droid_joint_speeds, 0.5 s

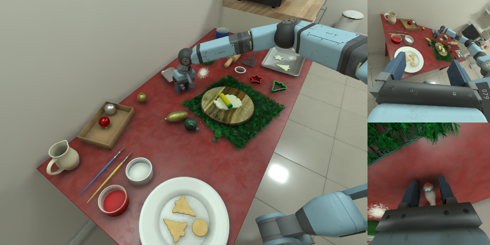R joints 31 78 -47 66 -92 65 -125, 490 -817 21, 11 -1 -99, 94 32 10, 45. L joints 62 33 -43 111 -85 54 7, 564 48 423, 16 -95 -27, -89 -26 38, 94. Torso joints 243. Camera 629 -70 657, -12 -63 -77, -98 19 0

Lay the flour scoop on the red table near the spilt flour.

[0.01, 0.05, 0.01, 0.05, 0.01, 0.03, 0.02, 0.45, 0.00, 0.00, 0.00, 0.00, 0.00, 0.00, 0.00, 0.00, 0.000]
